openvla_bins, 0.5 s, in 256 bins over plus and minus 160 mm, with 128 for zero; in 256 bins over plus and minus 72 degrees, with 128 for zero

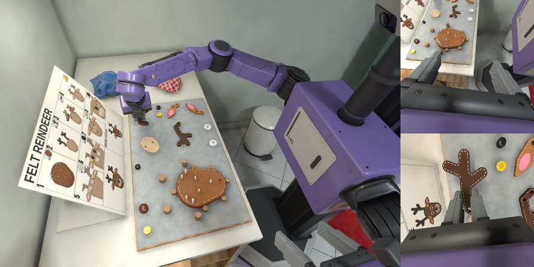R -229 -66 809, -15 37 92, 95 -21 24, 18. L 196 193 405, -34 -24 91, 94 -4 34, 94. Base. Camera 661, 6 -65 -76

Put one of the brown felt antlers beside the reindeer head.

185 192 69 127 88 79 0 128 128 128 128 128 128 255 128 128 128
